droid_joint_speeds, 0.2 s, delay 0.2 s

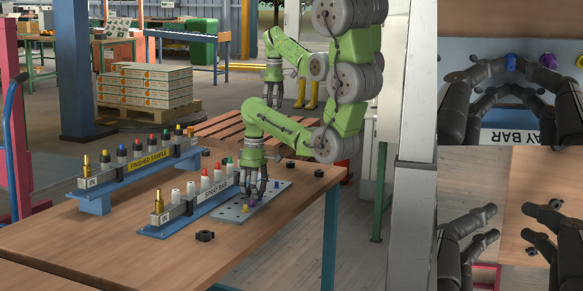R joints 40 -3 73 40 125 142 -5, 433 -496 204, 0 0 -100, 0 100 0, 28, tips 18 -22 147, 18 21 147, -18 21 147, -18 -21 147. L joints -31 -17 23 97 134 128 68, 345 36 33, 0 0 -100, 13 99 0, 7, tips 18 12 146, 18 -11 146, -18 -4 146, -18 6 146. Torso joints 793. Base. Camera -148 1669 633, 34 -91 -26, -94 -35 0

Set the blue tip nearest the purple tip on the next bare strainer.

[0.00, 0.01, 0.00, 0.00, 0.00, 0.00, 0.00, 0.78, 0.000, 0.000, 0.000, 0.000, 0.000, 0.000, 0.000, 0.000, 0.000, 0.000, 0.000, 0.000, 0.34, -0.01, 0.38, -0.06, -0.37, 0.55, -0.72, 1.00, 0.000, 0.000, 0.000, 0.000, 0.000, 0.000, 0.000, 0.000, 0.000, 0.000, 0.000, 0.000, 0.000, 0.000, 0.000, 0.00]
